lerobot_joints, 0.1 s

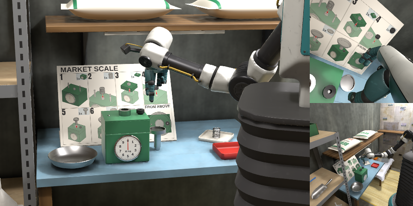R joints 24 24 83 -10 -91 64, 499 -480 203, 1 0 -100, 31 -95 0, 70, tips 15 4 124, 24 89 125, 7 90 125, -10 40 66, -22 39 59. Torso joints 433. Base. Camera 62 1148 620, 24 -94 -26, -97 -25 1
{"j1.pos": 23.9, "j2.pos": 24.2, "j3.pos": 82.5, "j4.pos": -10.3, "j5.pos": -90.8, "j6.pos": 63.8, "grip.pos": 73, "thumb_x.pos": 15.1, "thumb_y.pos": 4.3, "thumb_z.pos": 124.5, "index_x.pos": 23.7, "index_y.pos": 89.2, "index_z.pos": 125.0, "middle_x.pos": 6.6, "middle_y.pos": 89.7, "middle_z.pos": 125.1, "ring_x.pos": -9.9, "ring_y.pos": 40.3, "ring_z.pos": 66.0, "little_x.pos": -21.7, "little_y.pos": 39.3, "little_z.pos": 59.3, "t1.pos": 432.9, "forward.pos": 0.0, "left.pos": 0.0, "turn_left.pos": 0.0}

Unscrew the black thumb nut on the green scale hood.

{"j1.pos": 32.3, "j2.pos": 17.0, "j3.pos": 73.0, "j4.pos": -22.1, "j5.pos": -99.5, "j6.pos": 76.4, "grip.pos": 73, "thumb_x.pos": 15.2, "thumb_y.pos": 4.5, "thumb_z.pos": 124.5, "index_x.pos": 23.6, "index_y.pos": 89.6, "index_z.pos": 125.0, "middle_x.pos": 6.6, "middle_y.pos": 89.6, "middle_z.pos": 125.1, "ring_x.pos": -9.9, "ring_y.pos": 40.3, "ring_z.pos": 66.1, "little_x.pos": -21.5, "little_y.pos": 39.3, "little_z.pos": 59.4, "t1.pos": 432.9, "forward.pos": 0.0, "left.pos": 0.0, "turn_left.pos": 0.0}
